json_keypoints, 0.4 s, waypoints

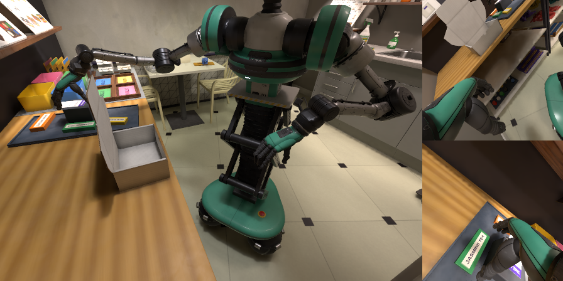R 489 -656 941, -3 0 -100, 77 -64 -2, 96, tips 15 -12 123, 21 106 124, 4 106 125, -13 107 122, -28 105 102. L 323 162 868, 1 0 -100, -57 82 0, 73, tips 15 -3 125, 21 -90 126, 4 -90 126, -13 -91 122, -27 -92 108. Base. Camera 855 246 1291, -71 -42 -57, -51 86 0
{"right": {"points": [491.6, -655.4, 1061.3, 443.9, -618.8, 942.4, 533.3, -692.7, 940.3], "thumb": [15.0, -12.4, 122.9], "index": [21.0, 105.5, 124.3], "middle": [4.1, 106.1, 125.3], "ring": [-12.6, 107.0, 122.0], "little": [-28.3, 104.7, 102.1]}, "left": {"points": [321.8, 161.1, 987.8, 296.1, 199.7, 867.8, 349.4, 123.7, 867.9], "thumb": [14.7, -2.6, 124.6], "index": [21.1, -90.5, 125.5], "middle": [4.0, -90.4, 125.7], "ring": [-12.8, -90.8, 122.0], "little": [-27.5, -92.4, 108.1]}, "base": [0.0, 0.0, 0.000]}

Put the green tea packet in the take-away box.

{"right": {"points": [497.4, -648.4, 1047.6, 452.2, -609.7, 928.3, 536.8, -689.1, 926.9], "thumb": [15.0, -12.7, 123.0], "index": [21.0, 105.4, 124.2], "middle": [4.1, 106.2, 125.3], "little": [-28.0, 105.6, 101.8]}, "left": {"points": [321.8, 160.8, 987.9, 296.1, 199.4, 867.9, 349.4, 123.4, 867.9], "thumb": [14.7, -2.5, 124.6], "index": [21.1, -90.2, 125.4], "middle": [4.0, -90.6, 125.7], "ring": [-12.8, -91.0, 122.0], "little": [-27.4, -92.4, 108.2]}}
